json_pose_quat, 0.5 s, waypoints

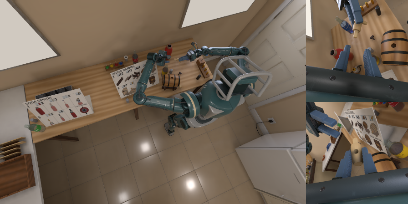R 454 54 333, 14 93 -35, 66 -35 -67, 23. L 466 163 374, 12 -75 -65, -69 41 -60, 30. Base. Camera -90 589 1380, 25 -17 -95, -36 -93 7
{"right": {"position": [0.454, 0.054, 0.333], "rotation": [0.511, -0.780, -0.255, -0.255], "gripper": 0.023}, "left": {"position": [0.466, 0.163, 0.374], "rotation": [0.107, 0.363, -0.832, 0.406], "gripper": 0.030}, "base": [0.000, 0.000, 0.000]}

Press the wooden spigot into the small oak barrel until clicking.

{"right": {"position": [0.411, 0.026, 0.305], "rotation": [0.480, -0.779, -0.289, -0.282], "gripper": 0.000}, "left": {"position": [0.452, 0.185, 0.323], "rotation": [0.128, 0.470, -0.786, 0.380], "gripper": 0.000}}
